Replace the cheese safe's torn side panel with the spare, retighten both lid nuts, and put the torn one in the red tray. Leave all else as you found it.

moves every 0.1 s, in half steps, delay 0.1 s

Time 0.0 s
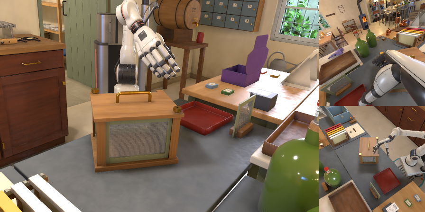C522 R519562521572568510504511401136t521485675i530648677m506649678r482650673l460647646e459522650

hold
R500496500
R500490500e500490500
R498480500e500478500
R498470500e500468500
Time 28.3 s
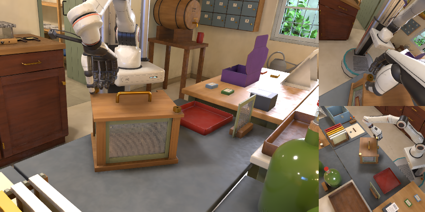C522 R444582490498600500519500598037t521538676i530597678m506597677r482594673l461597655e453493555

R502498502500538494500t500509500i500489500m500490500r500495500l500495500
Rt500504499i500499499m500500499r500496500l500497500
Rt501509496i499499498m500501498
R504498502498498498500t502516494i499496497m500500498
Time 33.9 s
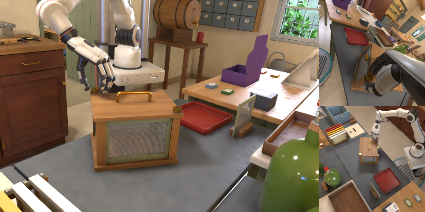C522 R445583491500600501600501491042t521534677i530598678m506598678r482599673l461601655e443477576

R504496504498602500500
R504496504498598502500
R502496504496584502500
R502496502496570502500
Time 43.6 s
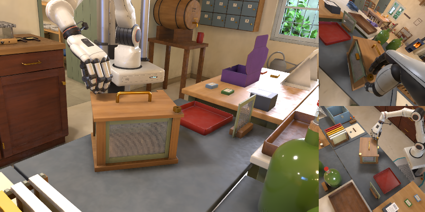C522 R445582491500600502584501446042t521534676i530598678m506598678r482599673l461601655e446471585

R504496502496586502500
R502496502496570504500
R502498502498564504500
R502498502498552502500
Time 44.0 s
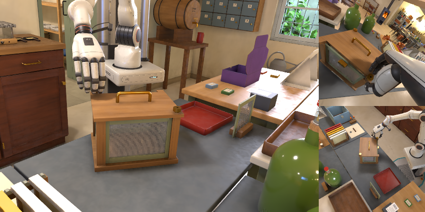C522 R446582491501600501537501407042t521534676i530598678m506598678r482599673l461601655e453464601

R502498502498544502500
R502498502500538504500
R502498500500532504500
R500498500500528502500
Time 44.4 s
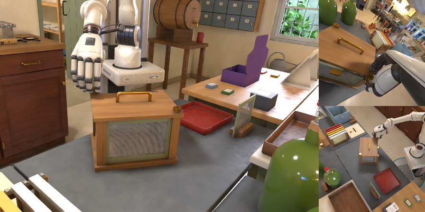C522 R446582491501600501505501400042t521534676i530598678m506598678r482599673l461601655e457463607

R500500500500526502500
R502498500500524502500
R502498500500524502500
R500498500500524502500
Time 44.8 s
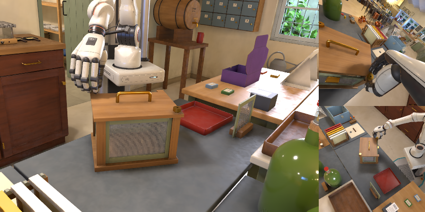C522 R446582491501600500485500401042t521534676i530598678m506598678r482599673l461601655e458462609

R500500500500524502500
R500500500502528502500
R500500500502532502500
R500500500500534502500
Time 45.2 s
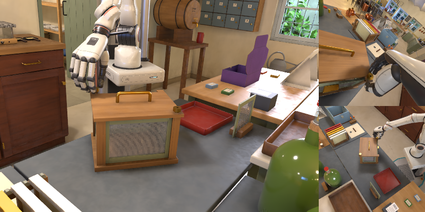C522 R446582490501600500465501406042t521534676i530598678m506598678r482599673l461601655e459462609

R500500500500544502500
R500498500502556502500
R500498498502562502500
R500500498502572502500
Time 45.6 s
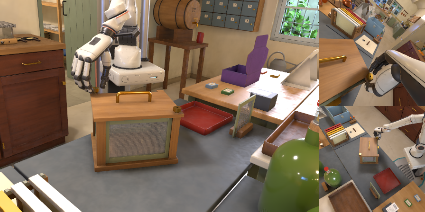C522 R446582490501600500434501425042t521534676i530598678m506598678r482599673l461601655e461463606

R500502500502586502500
R500502500504596502500
R500502500504600502500
R502502500504602500500
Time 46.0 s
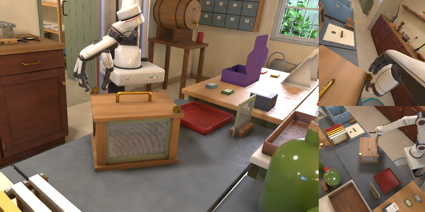C522 R445581489500600499402500482042t521534676i530598678m506598678r482599673l461601655e464466593

R500502502504602500500
R500504502504604498500
R500504502504608498500
R500502502504606498500
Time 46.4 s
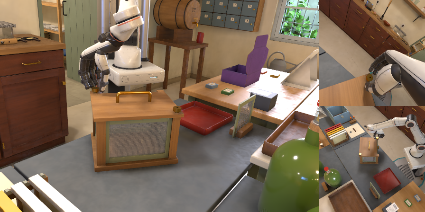C522 R445581489499600498419500558042t521534676i530598678m506598678r482599673l461601655e466477572

R498502504504604496500
R498502504502606496500t500504500i500496500m500496500r500496500l500496500
R500502504500606496500t501504500i500498500m500499500
R502502504500602496500t500501500i500498500m500498500r500498500l500498500
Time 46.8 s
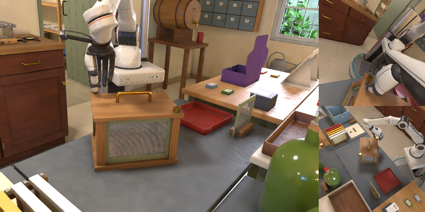C522 R444582490498600500486500599038t521536676i530596678m506596678r482597673l461599655e459490558

R504500504500598496500t500504500i500494500m500494500r500495500l500495500
R504500502500582496500t500509500i500489500m500488500r500495500l500490500
R504498502498544496500t500510500i500493500m500494500r500495500l500495500
Rt500503500i500494500m500495500r500495500l500495500
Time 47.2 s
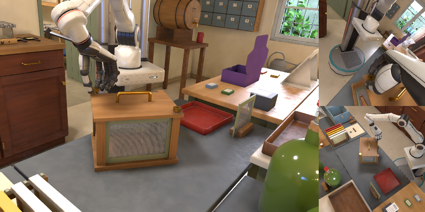C522 R444583490498600501549500587024t521543676i530588678m506587678r482591673l461591655e450493556

R504496502t501502499i500498499m500500499r500492500l500495500
Rt501510497i499495498m500498499
Rt501513496i499495498m500498499
R502496502500498498500t500506498i500498499m500499500
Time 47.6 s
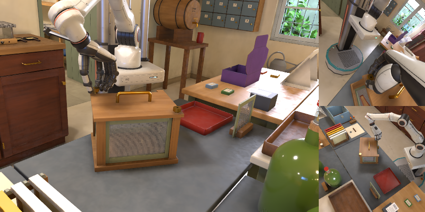C522 R444583490499600500551500586021t522544676i530586678m506586677r482583673l461586655e449492557

R502496502500466498500t500507498i500497499
R500498502498424498500t500509498i500496499m500499499
R502498502498402500500t500510498i500495499m500498499
R502498502498394502500t500512497i499494498m500497499
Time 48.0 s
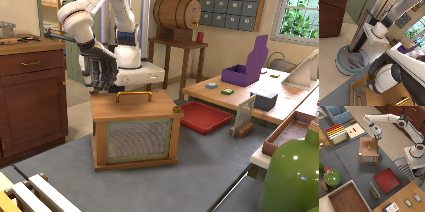C522 R444583490501600500517500599020t522545676i530586678m506586677r482582673l461585655e452493556

R504498502500390502500t500514496i499493498m500497499
R504498502500390502500t500515496
R506498502500392502500t499517495i500491498m500496499
R506498504500394502500r500498500l500498500
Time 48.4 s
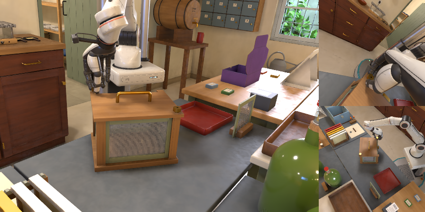C522 R444582489501600499439501579019t523545676i529585678m506585677r482582673l461585655e462486562

R506498506500392502500
R504498506498392502500
R504498506498396500500
R503498508498398500500
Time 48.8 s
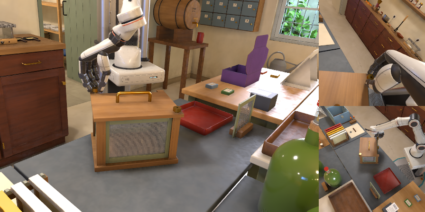C522 R445582489500600500401500510018t523545676i530585678m505584677r482581673l461584655e466473579

R501498508498398500500
R501498508498402500500
R501498510498410498500
R499498510498422498500t498515496m501495498
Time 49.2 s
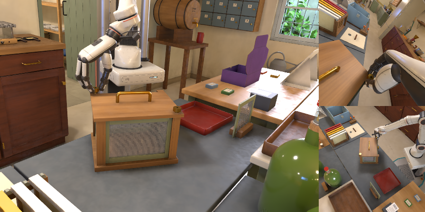C522 R446582489500600501421500439018t523546676i530586678m505585678r482581673l461583655e463465598

R499500508498432498500
R499498508498444498500
R497498508498454498500
R497500508498464498500
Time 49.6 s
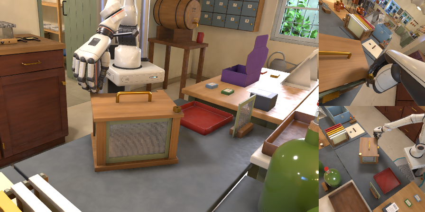C522 R447582490500600501458500409018t522547676i530586678m506586678r482581673l461583655e460462607

R498498506500470498500t497513496i499489496m500493497
R498498506500472498500
R498498506500474498500
R498498506500476498500
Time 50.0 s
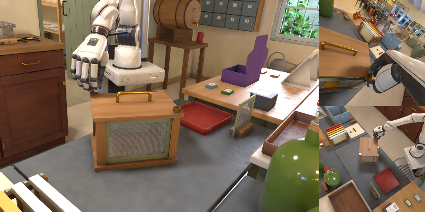C522 R446582490499600500481500402018t522547676i530586678m506586678r482581673l461583655e459462609

R500498504500476498500
R498496504498476498500
R498496504498474498500
R498496504500470498500
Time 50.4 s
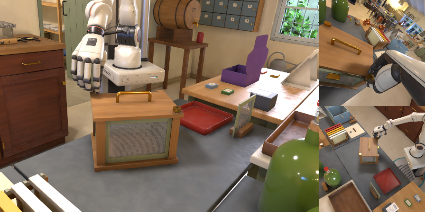C522 R446582491500600500499500400018t521547676i530586678m505586678r482581673l461583655e458462608

R498494504500466498500
R498494502498460498500
R498494502498452498500
R498492502498444498500
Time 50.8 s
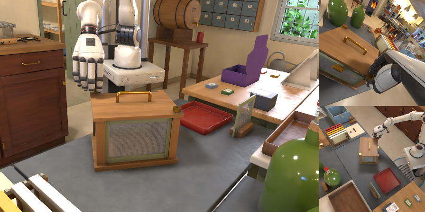C522 R446583491499600500527500404018t521547676i530586678m505586678r482581673l461583655e456463605

R496492502498434498500
R496492500500424498500
R496492500500412498500
R496496500500402498500
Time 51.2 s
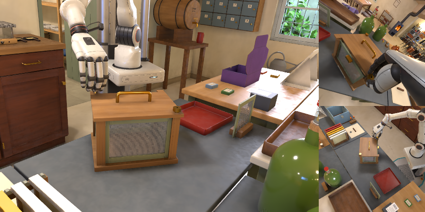C522 R446582491499600499572500431018t519546676i530585678m505586678r482581673l461583655e451466596

R496498500500398498500t501514496m501492497
R496500500502398498500
R498500500504430498500
R500498498504472498500
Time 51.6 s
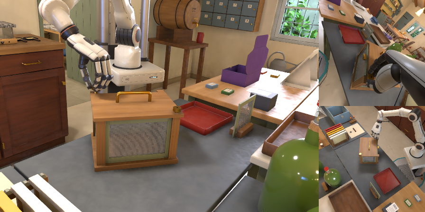C522 R445581491499600498600501498018t520546676i530585678m506586678r482581673l461583655e444475578

R500496500
hold
hold
R500494502
